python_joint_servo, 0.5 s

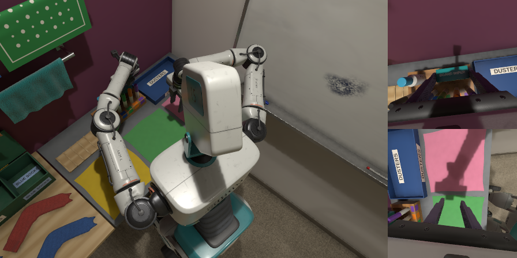R joints 114 45 -98 118 -77 88 -19, 404 -168 873, 10 0 -99, -99 0 -10, 51. L joints 103 -8 -105 43 -88 78 64, 650 -18 854, 36 8 -93, 22 -98 0, 99. Torso joints 207. Base. Camera -144 276 1799, 36 -39 -85, -63 -77 8
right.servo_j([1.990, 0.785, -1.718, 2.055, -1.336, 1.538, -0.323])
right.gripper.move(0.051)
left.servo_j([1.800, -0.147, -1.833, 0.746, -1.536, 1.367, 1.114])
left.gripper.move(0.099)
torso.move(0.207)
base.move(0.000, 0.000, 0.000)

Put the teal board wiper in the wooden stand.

left.servo_j([1.776, -0.147, -1.840, 0.743, -1.542, 1.349, 1.116])
left.gripper.move(0.089)
